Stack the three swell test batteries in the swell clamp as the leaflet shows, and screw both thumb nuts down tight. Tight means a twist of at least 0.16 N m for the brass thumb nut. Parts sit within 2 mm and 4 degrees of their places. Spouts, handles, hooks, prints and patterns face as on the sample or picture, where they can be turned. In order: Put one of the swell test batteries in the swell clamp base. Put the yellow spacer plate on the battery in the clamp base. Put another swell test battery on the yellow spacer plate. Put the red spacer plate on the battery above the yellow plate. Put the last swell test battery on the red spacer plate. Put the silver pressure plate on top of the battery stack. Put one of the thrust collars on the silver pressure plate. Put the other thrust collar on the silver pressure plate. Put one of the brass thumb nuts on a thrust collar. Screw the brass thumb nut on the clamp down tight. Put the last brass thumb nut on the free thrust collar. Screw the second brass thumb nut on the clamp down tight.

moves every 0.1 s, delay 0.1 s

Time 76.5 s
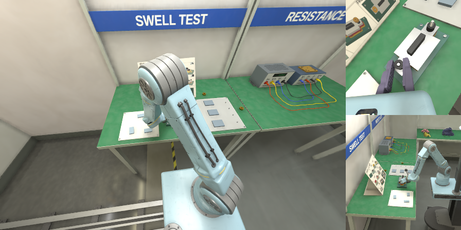C550 R497643376549557567581500441019e492540313 E492550

R500506500
R499504500500500500510
R500502500500500500509
hold
hold
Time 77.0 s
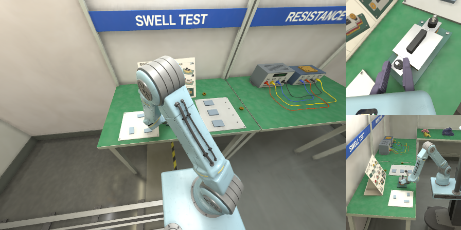C550 R497645376548557567581500441028e491542315 E492550

hold
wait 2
R500490499
R501478499
R504463501499500501500
R508458506497502502510
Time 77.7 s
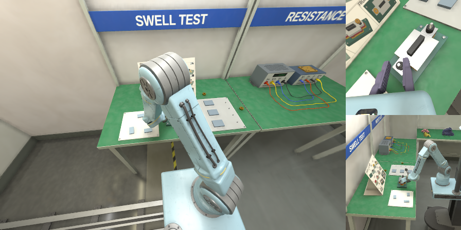C550 R498636376548557566581500441028e496536310 E492550

R521473519494507505500
R534495531490511509500
R541507537488513511500
R541507536488513512500
R540507537489513512500
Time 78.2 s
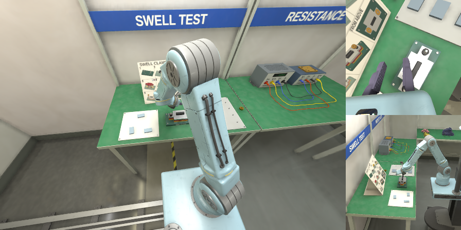C550 R514632391548575545568500427038e512533318 E492550

R540507537490513513500
R540506537490513514500
R539506536491512514500
R538506536492512514500
R539506537493513515500
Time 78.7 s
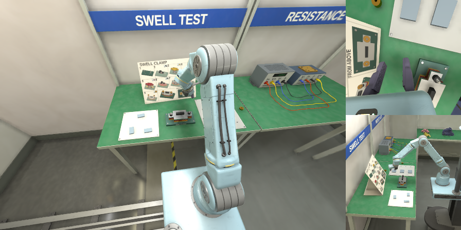C550 R536635411535591520549500413038e531542336 E492550

R539506538493513515500
R538506537494513515500
R535506535495512515500
R534505534496511514500
R530511532497510513500
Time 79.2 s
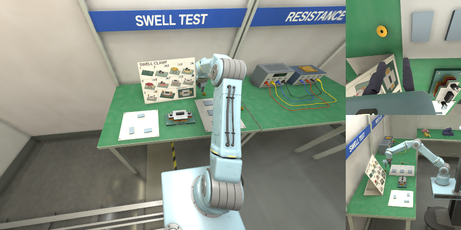C550 R556638431511599503527500404038e551561352 E492550

R527520529498509512500
R520523520499507508500
R508520508
R500512501
R500507500
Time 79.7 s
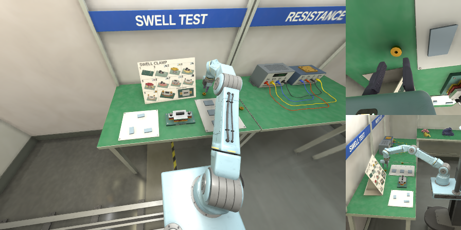C550 R564648439499600500517500401038e558578360 E492550

R500503500
hold
hold
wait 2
R501511501
R501521502
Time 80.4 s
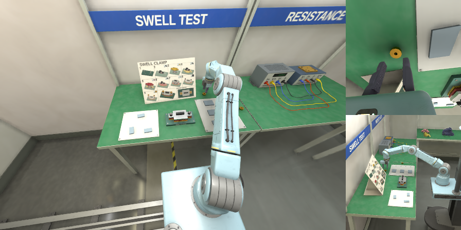C550 R564649440500600500517501401038e559579361 E492550

R501523502
R500516502
R500510502
R499506502500500500481
hold
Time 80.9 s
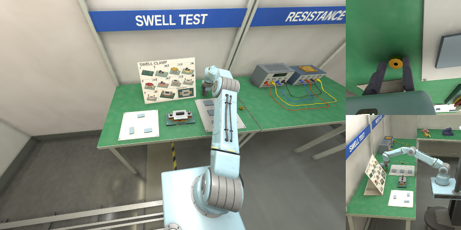C550 R564658441500600500517500401038e559584363 E492550

R500500501
hold
hold
hold
R499483499499499500500
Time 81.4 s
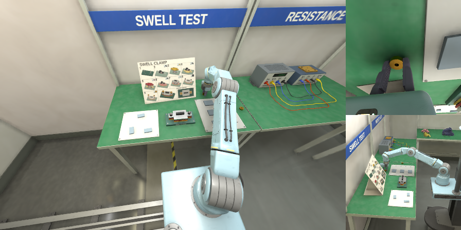C550 R564658441500600500517500401027e559584363 E492550

R497466497499498500500
R488457489500492500500
R478462479500485500500
R468472470500479500500
R463485464500476500500
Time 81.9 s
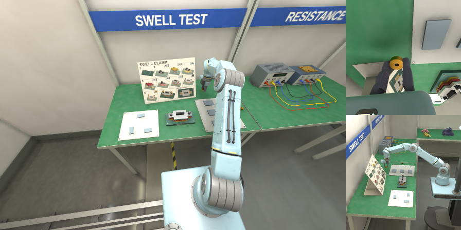C550 R555640433500600500537500407027e556566355 E492550

R459492462500474500500
R459492461500473500500
R459493461500473500500
R460493461499474500500
R460493462499474500500
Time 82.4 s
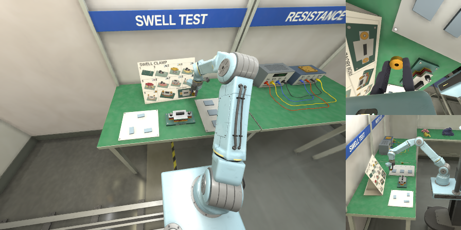C550 R533636411501600500577500437027e550547341 E492550

R460493462500473501500
R459493461500473501500
R459493461499473500500
R459493462499474500500
R460494463500474500500
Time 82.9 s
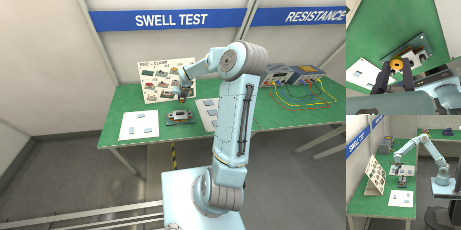C550 R511633390500600500599500483027e545537330 E492550

R463498465500476500500
R468503470500479500500
R480509481499487500500
R492513493
R500512500500500501500
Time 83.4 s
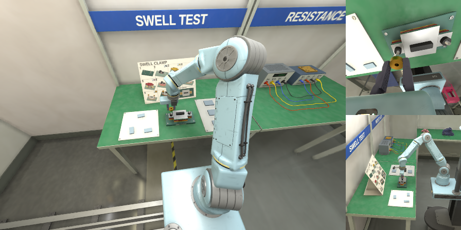C550 R498634377501600500599499513027e540534327 E492550

R501507500
hold
hold
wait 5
R499504500
R499508499
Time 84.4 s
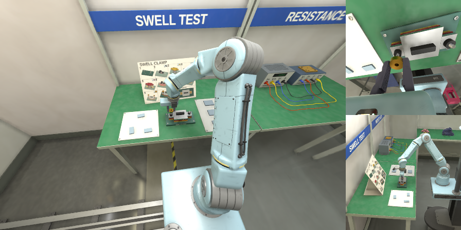C550 R498637377500600500599500513027e540536329 E492550

R499508499
R499505499
R500503500
hold
hold
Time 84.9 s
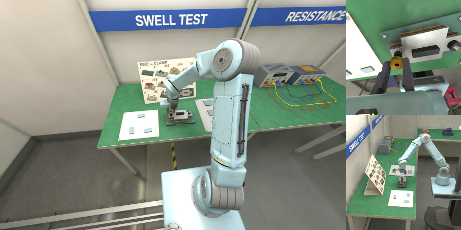C550 R498640377500600500599500513027e540537330 E492550

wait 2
R500501500
R500502499
R500503499
R500502499500502500500
R500501498500513500500
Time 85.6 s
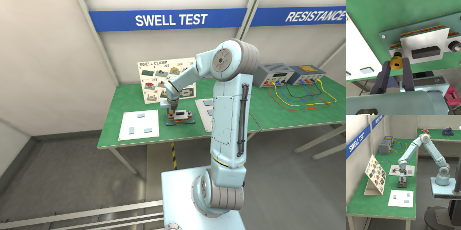C550 R498641377500600500599500512027e539537331 E492550

R500500497500526500500
R499500495499540499500
R498501494499549499500
R496501494500555500500
R495501495500555500500
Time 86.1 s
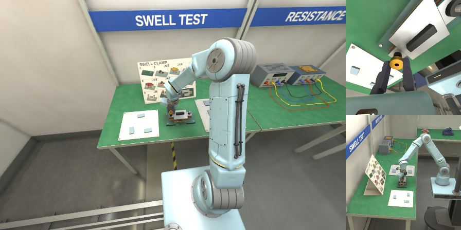C550 R497641374500600500580500440027e533535327 E492550

R494501496500556499500
R494501497500555499500
R493501498500556500500
R493501500500554500500
R493501501500555500500
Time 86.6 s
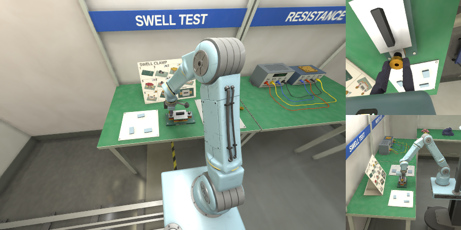C550 R494641373500600500500500400027e525533323 E492550

R493501502500556500500
R494501504499555500500
R495501505500555500500
R496501506500555500500e478504495
R497501507500556500500
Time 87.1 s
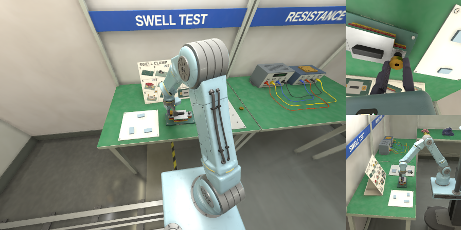C550 R491641375499600500409499459027e513534320 E492550

R498501507500556500500
R500501507500555500500
R501501507500555500500
R502501506500554500500
R504501506500556500500
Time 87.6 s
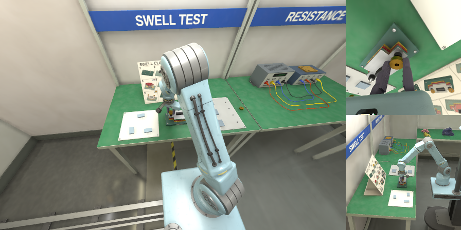C550 R491641378500600500413499549027e505536318 E492550

R505501505500556500500
R506501504500555500500
R506501503500555500500
R506501501500555500500
R506500500500556500500
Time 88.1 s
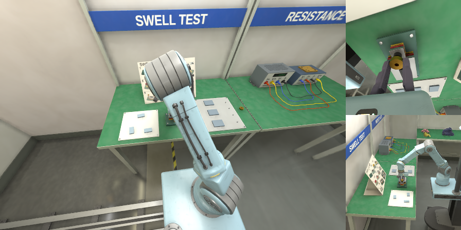C550 R494641379500600500498500600027e495540316 E492550

R506500498500556500500
R506500497500555500500
R505500496500556500500
R504500495500553500500e473516491
R502500496500545499500e475516492
